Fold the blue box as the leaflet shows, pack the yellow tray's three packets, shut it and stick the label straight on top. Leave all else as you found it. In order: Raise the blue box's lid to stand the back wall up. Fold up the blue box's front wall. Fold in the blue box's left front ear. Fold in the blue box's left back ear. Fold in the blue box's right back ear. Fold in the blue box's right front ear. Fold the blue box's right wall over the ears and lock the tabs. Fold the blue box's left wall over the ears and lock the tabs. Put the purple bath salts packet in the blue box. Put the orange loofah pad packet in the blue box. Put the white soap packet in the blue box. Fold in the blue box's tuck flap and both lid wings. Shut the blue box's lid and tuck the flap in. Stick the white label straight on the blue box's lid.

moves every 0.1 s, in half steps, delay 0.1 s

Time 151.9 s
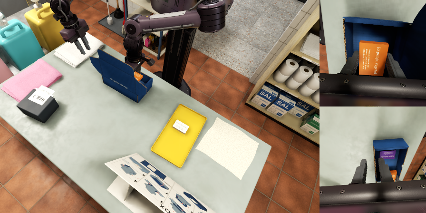C558 R431672426525596489550497586024e427589509 L488700414500600500447500415054e556601406

hold
hold
hold
L502500499
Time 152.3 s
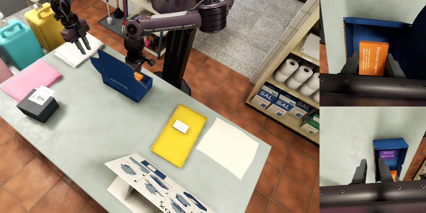C558 R432672425525596489550497586024e427590509 L488700414500600500448500415054e557601406

L503500496
hold
hold
L503498501500502500500
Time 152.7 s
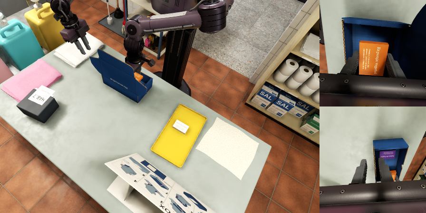C558 R432672425525596489550497586024e427590509 L488700413500600500448500415054e557601406

hold
L503518501
L504550503
L503574501
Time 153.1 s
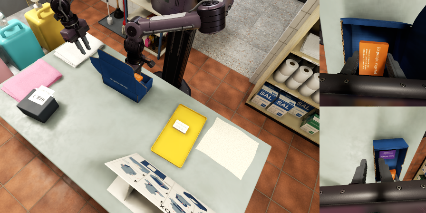C558 R432672426525596489550497586024e427590509 L488703413500600500447500415054e556602406

L502580499
L503568501500500500500
L504546503
L503524501500500500511
